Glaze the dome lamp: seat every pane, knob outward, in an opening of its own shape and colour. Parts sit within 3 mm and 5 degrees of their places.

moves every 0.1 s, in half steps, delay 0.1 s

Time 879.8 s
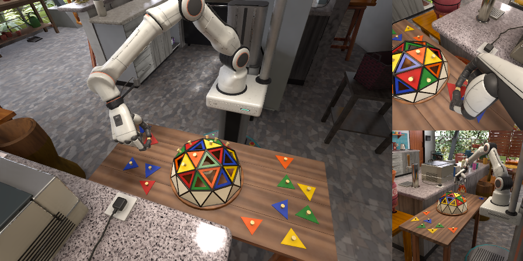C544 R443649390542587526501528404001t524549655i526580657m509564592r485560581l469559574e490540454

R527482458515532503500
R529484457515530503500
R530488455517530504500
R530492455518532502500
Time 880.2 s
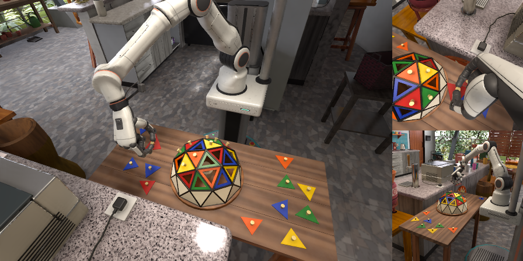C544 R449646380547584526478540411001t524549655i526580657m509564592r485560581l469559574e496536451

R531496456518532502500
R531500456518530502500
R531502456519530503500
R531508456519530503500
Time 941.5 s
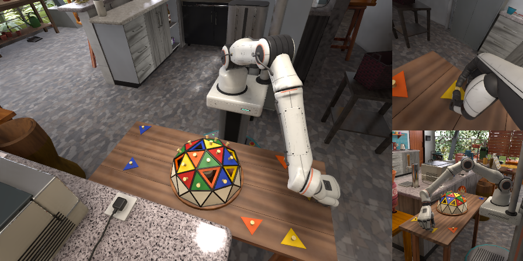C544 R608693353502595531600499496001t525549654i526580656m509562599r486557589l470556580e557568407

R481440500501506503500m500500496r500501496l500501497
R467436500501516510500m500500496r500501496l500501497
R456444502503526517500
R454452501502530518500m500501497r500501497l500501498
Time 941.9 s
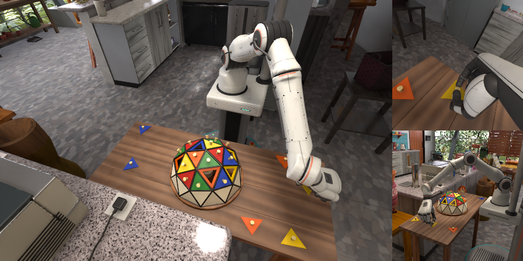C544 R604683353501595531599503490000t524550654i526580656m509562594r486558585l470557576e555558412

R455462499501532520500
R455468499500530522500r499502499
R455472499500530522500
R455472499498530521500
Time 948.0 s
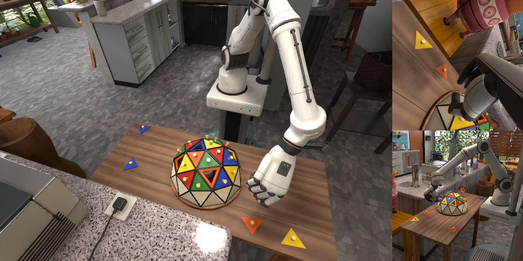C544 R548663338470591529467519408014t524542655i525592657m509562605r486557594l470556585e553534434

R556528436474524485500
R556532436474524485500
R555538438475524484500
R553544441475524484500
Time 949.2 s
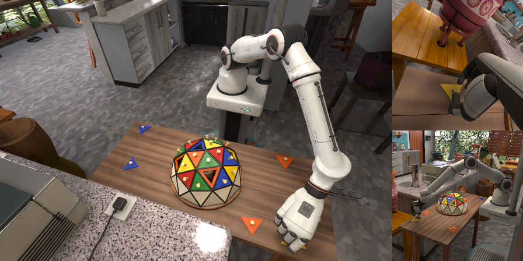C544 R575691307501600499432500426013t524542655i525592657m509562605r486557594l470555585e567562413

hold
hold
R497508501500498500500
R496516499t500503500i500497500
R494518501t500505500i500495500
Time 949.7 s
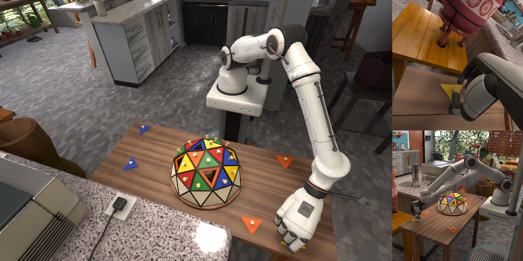C544 R575691307501600499433499426013t524542655i525592657m509562605r486557594l470555585e567563412

R497512501i500495500
Rt500503500i501495500
Rt500502500i501495500
Rt500502500i501495500
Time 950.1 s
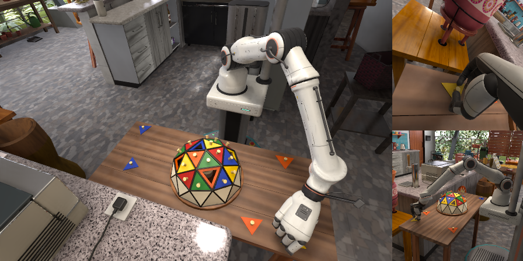C544 R574695306501600499433500426006t525547655i525586657m509562605r486557594l470555585e567565411

Rt500503500i500495500
Rt500504500i500495500
Rt500499500i500499500
Rt500501499i500498498m500500499r500500499l500500499
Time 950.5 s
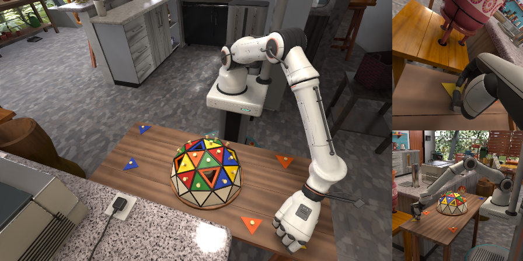C544 R574695306501600499433500426001t525549655i526581657m509562605r486557594l470555585e567564411

Rt500503498i500496497m500500496r500500496l500500496
Rm500500495l501500496
R499488502t501504499i501496499m500500495r500500496l501501496
R499476504m500500495r500500496l501501496
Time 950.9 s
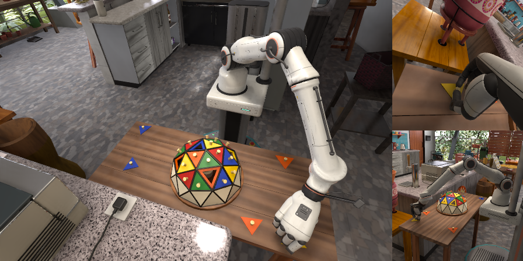C544 R574695306501600499433500426001t524549654i526580656m509562601r486557590l470555581e567565411

R496458509m500500496r500500496
R492446519501502503500m500500496r500501496l500501497
R486434539499504509500t500504498m500500496r499501496l500501497
R482434560497506515500
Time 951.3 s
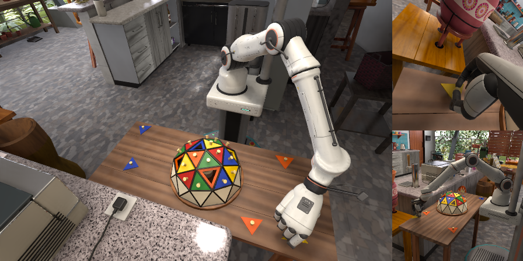C544 R573685309499600498432498426000t525549655i526580657m509562595r486557585l470557577e566559415

R479440575496510521500m500501497r499501497l500501498
R477450583494514527500
R475458589495514530500
R471462591494514532500r500502499
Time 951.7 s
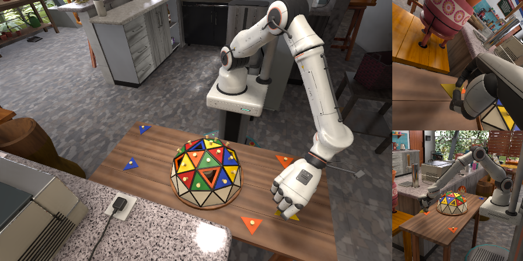C544 R568673325483598494428483432000t524550654i526580657m509563592r486558582l469558574e568546425

R470466593492514531500
R470470593490514529500
R467474593490514529500
R466476592490514529500
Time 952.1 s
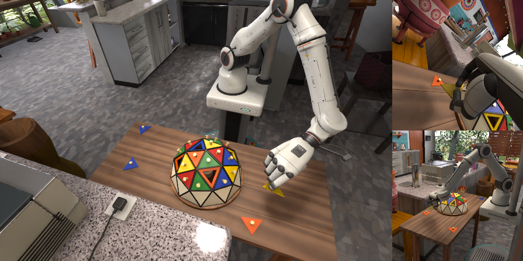C544 R560665345461592490428463442000t524550654i526580657m509563591r486560582l469558574e571540433

R465480594490514529500
R463482593489514531500
R460486591487514530500
R455492590489514528500
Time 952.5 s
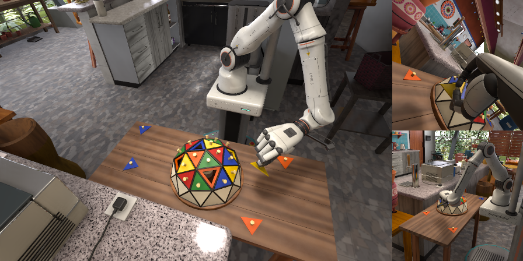C544 R552660365442580486433443453000t524550654i526580657m509563591r486560582l469558574e576538438

R450498587490512527500
R447504578490508522500
R445514555493506514500
R451522530497504508500
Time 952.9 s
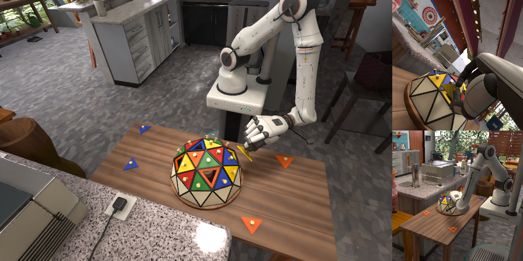C544 R540659382428568484441429462000t524550654i526580657m509563591r486560582l469558574e581541439

R471516512
R491504503
hold
hold
R490506501497504505500
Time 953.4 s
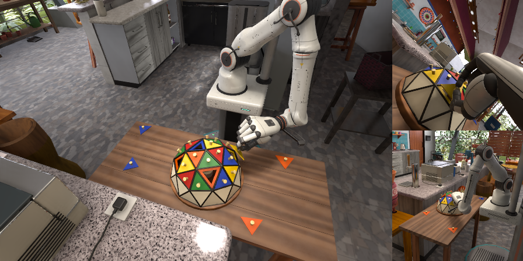C544 R535661385427566484442427463000t524550654i526580657m509563591r486560582l469558574e581543436

R482514498492508509500
R481516497493506507500
R484514499494504506500
R486510500
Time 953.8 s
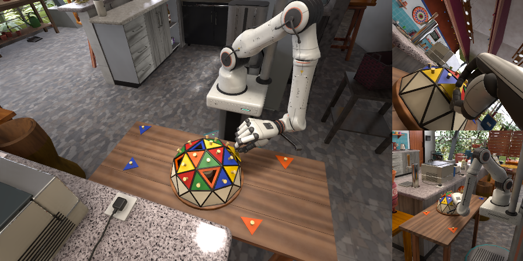C544 R533664384423562485444423468000t524550654i526580657m509563591r486560582l469558574e583549431

R490506501
R493504500
R493504500
hold
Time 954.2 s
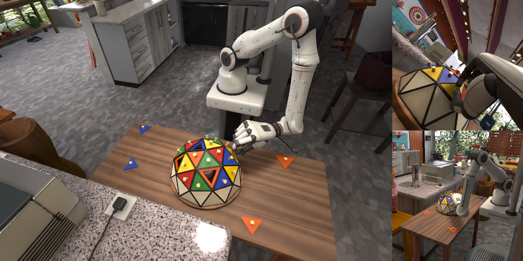C544 R530666384422561485445422470000t524550654i526580657m509563591r486560582l469558574e583551429

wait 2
Rt500501500i500498499
Rt500499500i500499500
Ri500501500
Rt500499500i500502500
Rt500498500i500503500
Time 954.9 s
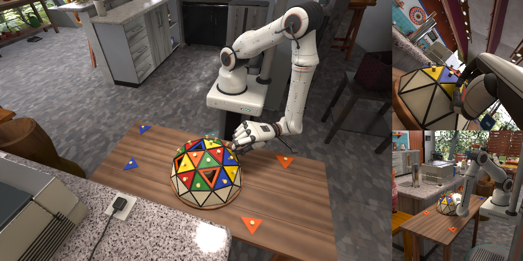C544 R530666384422561485445422470002t524548654i526581657m509563591r486560582l469558574e583552429

Rt500497500i500503500
Rt500494500i499507500m500499505r500498503l500498503
Rm500500508r500496505l501497504
Rt500498500m500500509r500498508l501496505
Rt500501500m500500508r500500506l501498504
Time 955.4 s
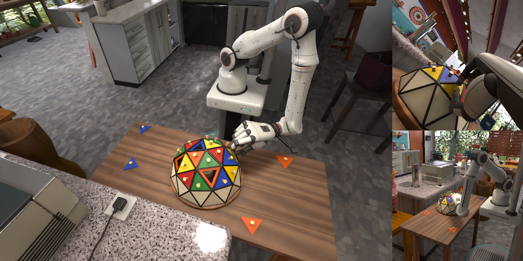C544 R530666384422561485445422470011t524543654i525588657m509562596r486557585l469556577e583552428

R503494502t500499500i499503499r500501505
R513488506r500500503l501500502
R529478510499500497500m500500502r500500503l501500502
R549468513501500496500
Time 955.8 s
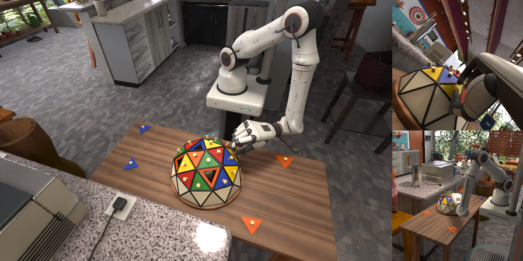C544 R531665384422561485445422470013t524542654i524591656m509562604r486557592l470554581e583551430

R567470515502500487500l500501502
R580482517505500474500
R586494515508500467500
R586506515508502462500l500501501
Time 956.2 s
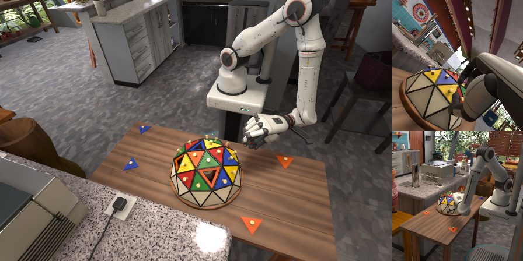C544 R546660387429569485437428469014t524541654i524592656m509562605r486557594l470555584e585543440

R583516512507502459500
R582524510507500459500
R579530511509500461500
R577534510510500459500
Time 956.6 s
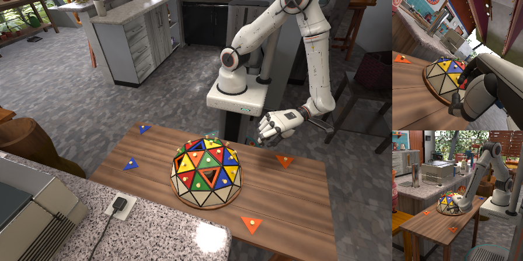C544 R565664390450586489421449466014t524541654i524592656m509562605r486557594l470556585e583536448

R574538508510500459500
R569542507509502458500
R565550507507502459500
R558560507508500462500
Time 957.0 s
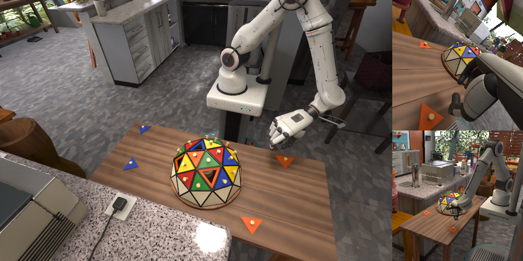C544 R583674392476597494410476465014t524541654i524592656m509562605r486557594l470556585e582534451

R547566505508500467500
R529562503505500477500
R515544503503500488500
R503522502
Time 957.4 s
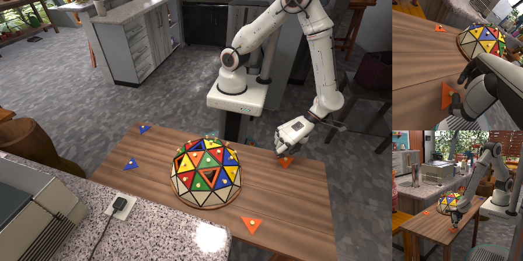C544 R595688393497600498406497465014t524541654i524592656m509562605r486557594l470556585e585537448

hold
R497498501
hold
R497504501
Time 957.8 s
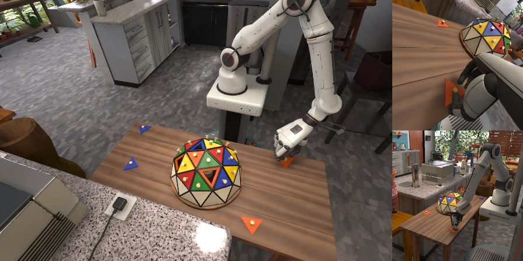C544 R596690393500600499406499465014t524541654i524592656m509562605r486557594l470556585e585538447

R496514499
R496518499t501505500i501495500
R497516501
R497510501i500495500
